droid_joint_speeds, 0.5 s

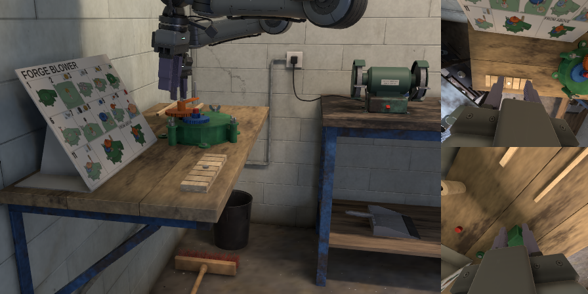R joints 10 -2 -3 76 19 -85 11, 483 -240 946, 0 -1 -100, -45 -89 0, 33. L joints -33 11 -10 134 21 -93 -1, 261 242 1070, 13 1 -99, 9 -100 0, 44. Torso joints 701. Base. Camera -221 1146 1217, 35 -89 -29, -93 -36 0

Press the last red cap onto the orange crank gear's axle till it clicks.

[0.00, 0.00, 0.00, 0.00, 0.00, 0.00, 0.00, 0.65, 0.00, 0.00, -0.01, 0.00, 0.00, 0.00, 0.01, 0.53, 0.000, 0.119, 0.257, -0.172]
